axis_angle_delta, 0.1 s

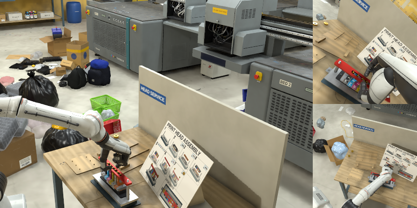R 577 -17 123, -6 -1 -100, 96 28 -6, 10, tips 25 44 156, 25 86 157, 9 64 89, -14 61 80, -31 59 72. Base. Camera 229 -1426 1055, 33 86 -39, 94 -35 3

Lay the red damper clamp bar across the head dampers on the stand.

position: 0.0 0.0 0.0; rotation: 0.21 -0.25 -0.94 0.2; gripper: 0.0; thumb: 0.1 1.4 -0.6; index: 0.2 -1.2 -0.5; middle: 0.0 0.0 0.0; ring: 0.0 0.0 0.0; little: 0.0 0.0 0.0
base: 0.0 0.0 0.0
